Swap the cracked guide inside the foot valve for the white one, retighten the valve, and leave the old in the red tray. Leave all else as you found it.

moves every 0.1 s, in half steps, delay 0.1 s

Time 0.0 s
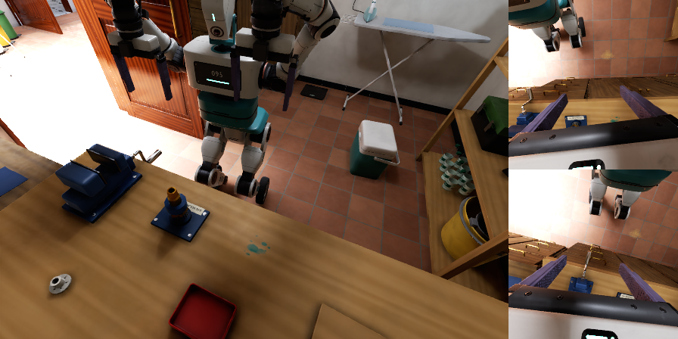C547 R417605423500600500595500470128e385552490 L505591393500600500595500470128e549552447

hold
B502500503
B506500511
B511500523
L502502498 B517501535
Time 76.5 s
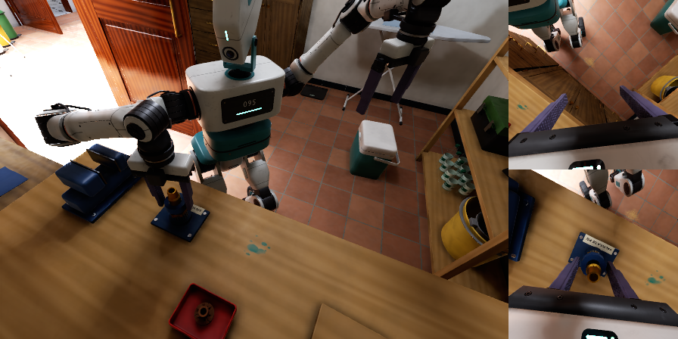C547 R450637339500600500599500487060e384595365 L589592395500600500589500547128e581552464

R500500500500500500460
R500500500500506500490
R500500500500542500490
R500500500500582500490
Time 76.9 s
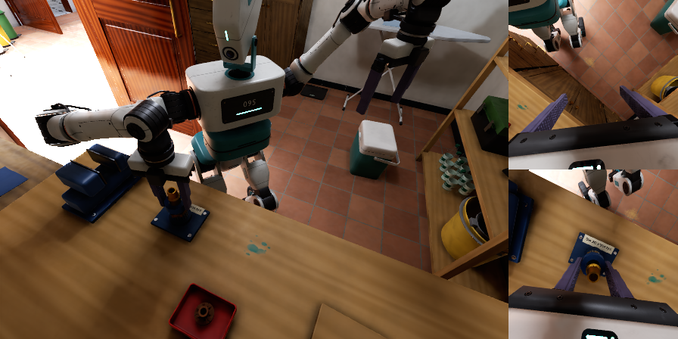C547 R450637339500600500598500482055e384595365 L589592395500600500589500547128e581552464

R500500500500602500500e499490504
R500500500500604500500
R500500500500604500500
R500500500500604500500
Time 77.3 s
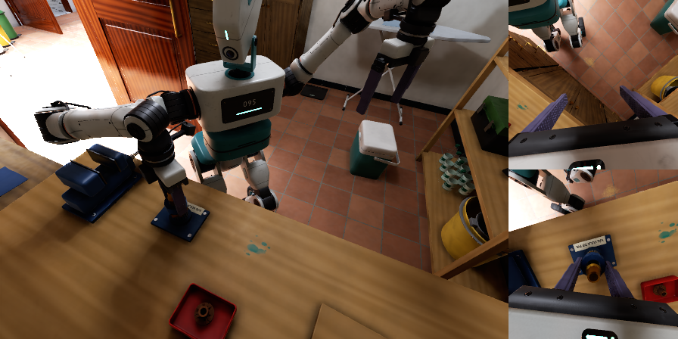C547 R450637339500600500560500420055e384594366 L589592395500600500589500547128e581552464

R500500500500604500500e499492504
R500500500500606500500
R500500500500606500500
R500500500500604500500e499490504
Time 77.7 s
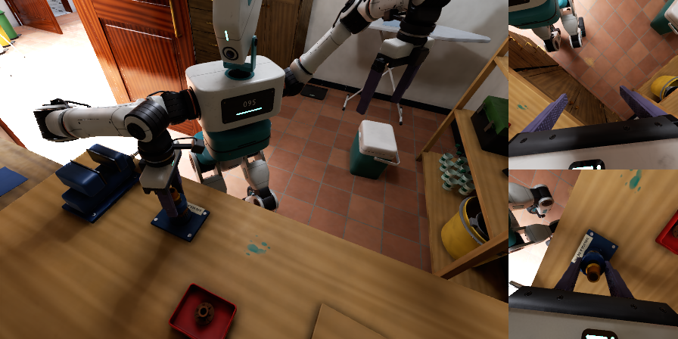C547 R450637339500600500485500401055e384593366 L589592395500600500589500547128e581552464

R500500500500604500500
R500500500500604500500
R500500500500604500500e499494504
R500500500500604500500
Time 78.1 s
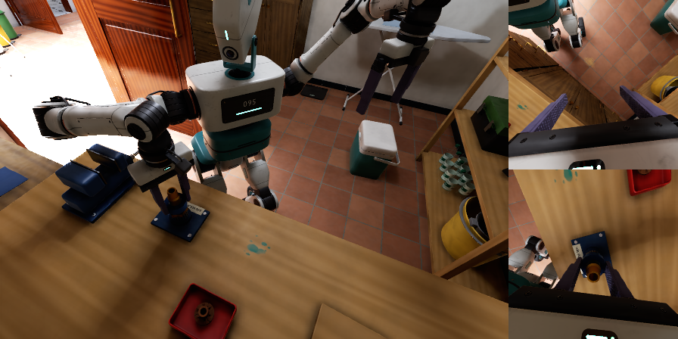C547 R450638339500600500420500440055e384591367 L589592395500600500589500547128e581552464

R500500500500606500500
R500500500500606500500e500488506
R500500500500604500500
R500500500500604500500
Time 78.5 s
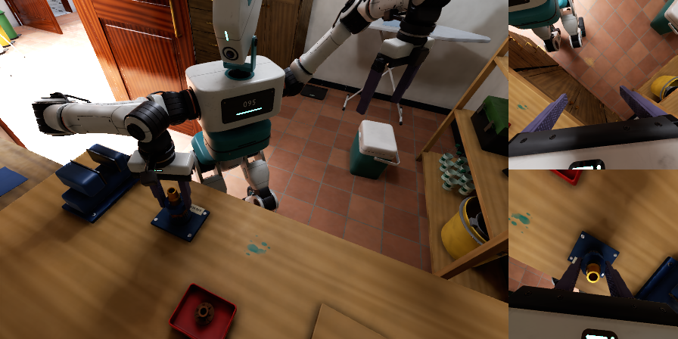C547 R450638339500600500401500514055e384589368 L589592395500600500589500547128e581552464

R500500500500604500500
R500500500500604500500e500488506
R500500500500604500500
R500500500500606500500
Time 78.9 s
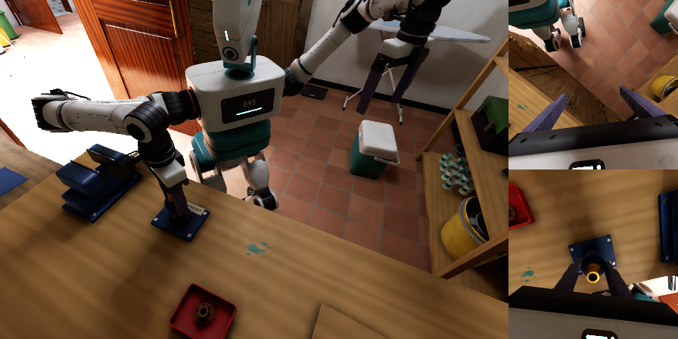C547 R450638339500600500439500580055e383588369 L589592395500600500589500546128e581552464

R500500500500606500500e500490506
R500500500500598500500
R500500500500560500500
R500500500500522500500
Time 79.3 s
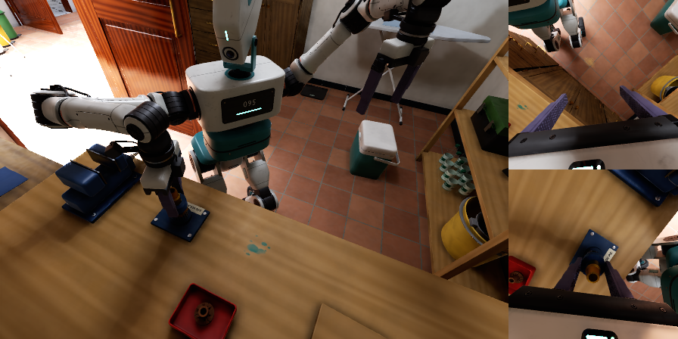C547 R450638339500600500508500600055e383586370 L589592395500600500589500547128e581552464

hold
hold
R500500500500500500511
hold
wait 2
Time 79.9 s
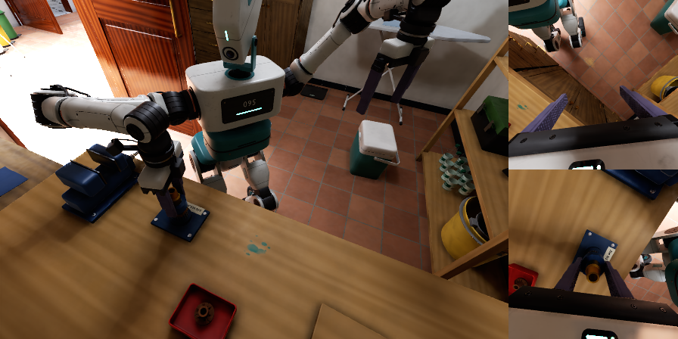C547 R450638339500600500512500599055e383585370 L589592395500600500589500547128e581552464

hold
hold
R500500500500492500500
R500500500500456500500
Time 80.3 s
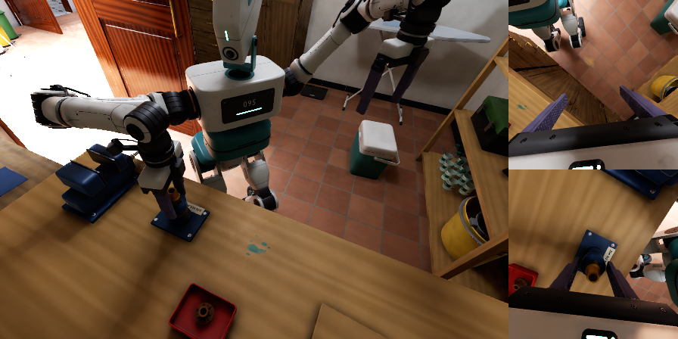C547 R450638339500600500511500599066e383585370 L589592395500600500589500547128e581552464

R500500500500416500500e499504498
R498500501500398500500
R500500500500396500500
R500500500500396500500
